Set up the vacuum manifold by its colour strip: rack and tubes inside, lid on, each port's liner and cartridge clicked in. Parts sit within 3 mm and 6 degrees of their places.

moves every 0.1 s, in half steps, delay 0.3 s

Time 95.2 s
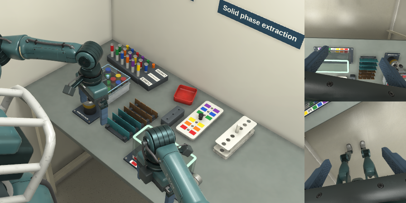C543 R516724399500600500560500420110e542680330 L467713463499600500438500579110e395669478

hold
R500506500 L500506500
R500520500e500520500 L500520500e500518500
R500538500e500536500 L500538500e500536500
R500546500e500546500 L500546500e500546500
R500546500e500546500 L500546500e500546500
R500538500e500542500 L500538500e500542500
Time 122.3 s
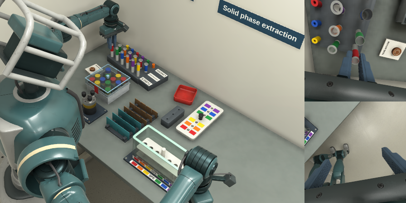C543 R541731389500600500532500405110e495701334 L465777642500600500427500431015e418719583

Le502482501
Le503486502
hold
Le503484502
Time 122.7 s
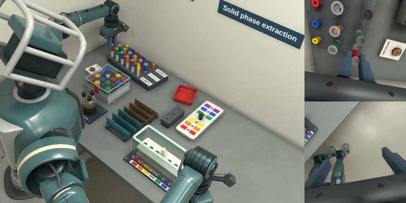C543 R541732389500600500532500405110e495701334 L465777642500600500427500431015e418714583

hold
Re499498502 Le507480500
hold
L500498500
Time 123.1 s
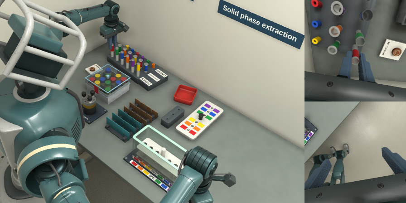C543 R541731389500600500532500405110e495701334 L465777642500600500427500431015e419711583

L500484500
L500466500
L500438500
L501410496
L505398479
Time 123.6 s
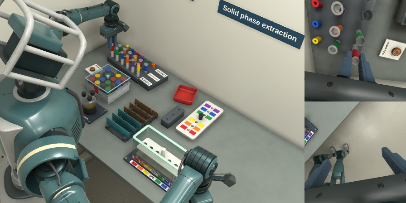C543 R541732389500600500532500405110e495701334 L465776642500600500427500431015e418710584

L512404459
L518428434
L524456411499498502500
L529478398
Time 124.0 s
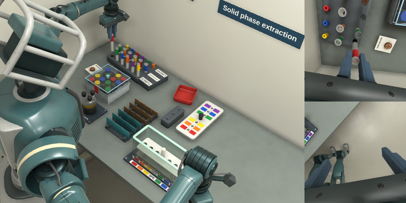C543 R541732389500600500532500405110e495701334 L466757639500600500427500431015e414705584

L531488392
L529494391500498500500
L529494391
L531494392497498500500
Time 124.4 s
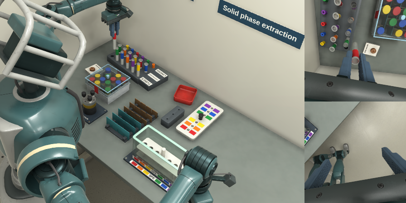C543 R541732389500600500532500405110e495701334 L470749623500600501428500431015e408704584

L531494392
L532494390497498500500
L530494389
L531494392498498499500
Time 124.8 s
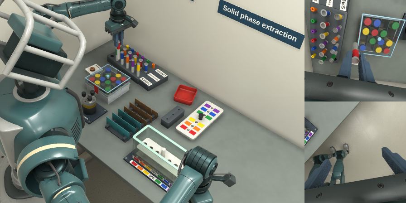C543 R541732389500600500532500405110e495701334 L477747601499600501429500430015e405704583

Re499500502 L531494392498498499500e531432495
L531492392e537420492
L530490382498496499500
L529490373
